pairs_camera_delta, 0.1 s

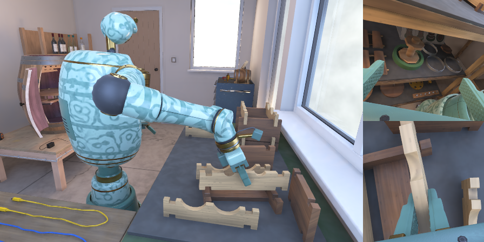R 196 178 680, 44 85 27, -1 30 -95, 14. L -215 75 1409, 69 54 -49, -59 4 -80, 110. Base. Camera 487, 1 -95 -30

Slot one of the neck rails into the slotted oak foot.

R: position x=+0 y=+3 z=+2 rotation rx=+0.1 ry=+0.0 rz=-0.1 grip=-14 | L: position x=+0 y=+0 z=+0 | base forward=+0 left=+0 turn_left=+0.0
